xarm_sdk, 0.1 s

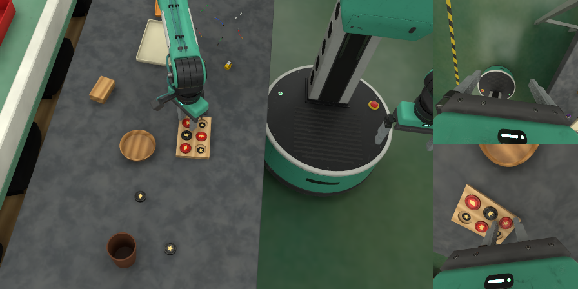R 497 -553 24, 0 0 -100, -65 -76 0, 36. L 603 -33 213, 0 0 -100, 0 -100 0, 110. Camera 1225 -471 1129, -51 0 -86, -10 99 7
right.set_servo_cartesian([496.7, -553.5, 24.0, -179.7, 0.1, -40.6])
right.set_gripper_position(276)
left.set_servo_cartesian([602.5, -33.1, 213.2, -179.9, 0.1, 0.1])
left.set_gripper_position(850)

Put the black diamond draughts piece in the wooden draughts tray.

right.set_servo_cartesian([497.5, -553.5, 27.4, -179.7, 0.1, -40.6])
left.set_servo_cartesian([602.6, -33.2, 213.2, -179.9, 0.1, 0.1])
